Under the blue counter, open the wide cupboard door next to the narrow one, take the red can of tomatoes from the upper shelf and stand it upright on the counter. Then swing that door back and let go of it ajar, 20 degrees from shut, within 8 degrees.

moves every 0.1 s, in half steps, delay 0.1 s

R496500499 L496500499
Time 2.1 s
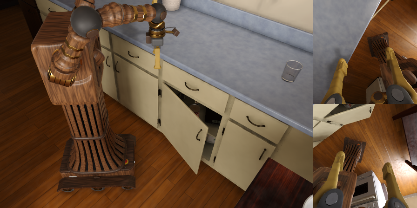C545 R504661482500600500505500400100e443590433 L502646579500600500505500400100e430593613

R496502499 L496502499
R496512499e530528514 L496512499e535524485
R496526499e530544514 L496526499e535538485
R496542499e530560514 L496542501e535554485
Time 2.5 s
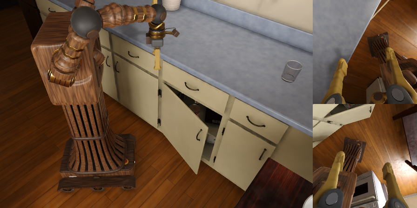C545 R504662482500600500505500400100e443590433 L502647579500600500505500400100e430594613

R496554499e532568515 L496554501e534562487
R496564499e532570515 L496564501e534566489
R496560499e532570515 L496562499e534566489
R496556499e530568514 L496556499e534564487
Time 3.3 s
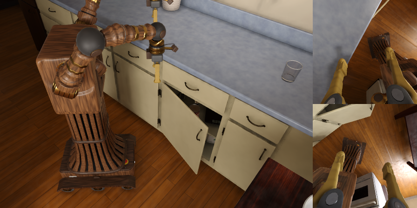C545 R504681482500600500505500400100e444607433 L502666579500600500505500400100e430611613

R496550499e528566514 L496550501e532562486
R498550500e528566514 L496550501e532562486
R498550500e529566512 L496548501e532562486
R498548500e529566512 L496548499e532562486
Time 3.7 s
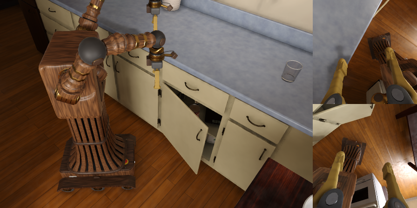C545 R504690482500600500505500400100e444616434 L502675579500600500505500400100e430620613

R496548499e529566512 L496548499e532562486
R496542501e527566512 L496542499e531560484
R496530499e525558512 L496530499e531552484
R496514499
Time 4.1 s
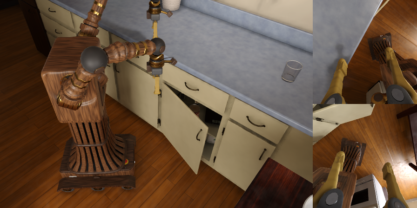C545 R504698482500600500505500400100e444625434 L502683579500600500505500400100e430629613

L496504499
hold
hold
hold
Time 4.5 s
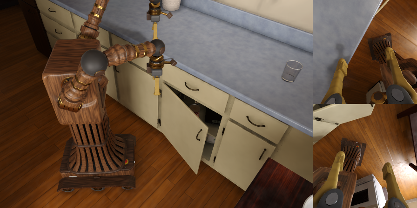C545 R504699482500600500505500400100e444628433 L502684579500600500505500400100e430632612

hold
hold
hold
hold
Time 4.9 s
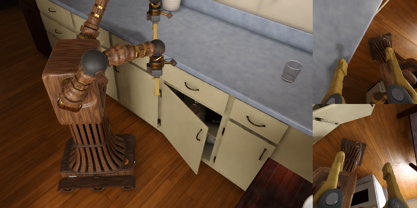C545 R504700482500600500505500400100e444628433 L502684579500600500505500400100e430632613

hold
hold
hold
R508520501501498496500
